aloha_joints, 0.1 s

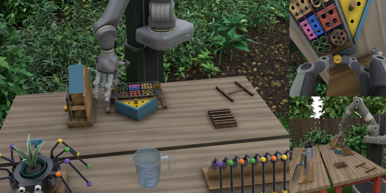R joints 51 27 -28 121 10 42 -41, 175 -438 106, 0 0 -100, 44 -90 0, 21, tips 0 -24 175, 30 102 174, 0 21 178, -30 95 176. Torso joints 763. Base. Camera 1219 -1091 863, -64 53 -56, 65 76 -4
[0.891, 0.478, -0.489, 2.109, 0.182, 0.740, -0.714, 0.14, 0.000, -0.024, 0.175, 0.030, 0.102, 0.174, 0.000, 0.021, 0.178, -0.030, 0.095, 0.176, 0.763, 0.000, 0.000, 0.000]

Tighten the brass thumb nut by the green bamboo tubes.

[0.929, 0.469, -0.445, 2.111, 0.150, 0.731, -0.845, 0.15, 0.000, -0.025, 0.175, 0.030, 0.102, 0.175, 0.000, 0.023, 0.178, -0.030, 0.094, 0.176, 0.764, 0.000, 0.000, 0.000]
